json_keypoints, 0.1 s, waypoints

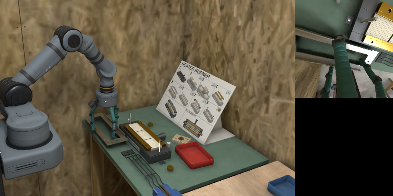R 446 234 31, 0 0 -100, 87 -49 0, 117. Base. Camera -110 -1090 826, 46 79 -40, 87 -49 3
{"arm": {"points": [445.8, 233.9, 151.1, 386.9, 267.7, 30.9, 505.9, 200.4, 31.3]}, "base": [0.0, 0.0, 0.000]}

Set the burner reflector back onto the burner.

{"arm": {"points": [468.0, 199.8, 226.5, 410.3, 232.3, 106.8, 524.6, 167.5, 106.2]}, "base": [-0.1, 0.3, 0.000]}
